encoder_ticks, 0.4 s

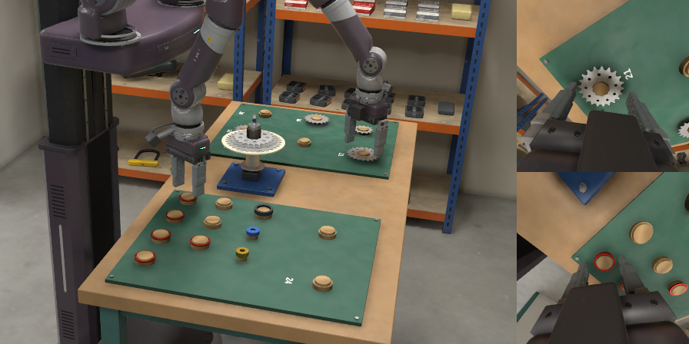R joints 2 46 51 108 0 -26 -66, 248 -194 39, 1 0 -100, 91 -42 1, 57. L joints 3 76 20 44 0 39 -125, 568 218 38, 0 0 -100, -85 53 0, 94. Torso joints 911. Base. Camera 863 -1600 793, -28 86 -42, 95 32 4
2066,2572,2628,3279,2047,1755,1292,57,2085,2918,2277,2553,2046,2489,623,94,911,0,0,2048

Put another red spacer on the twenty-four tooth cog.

2073,2613,2630,3238,2046,1752,1286,57,2085,2918,2277,2553,2046,2489,622,94,911,0,0,2048
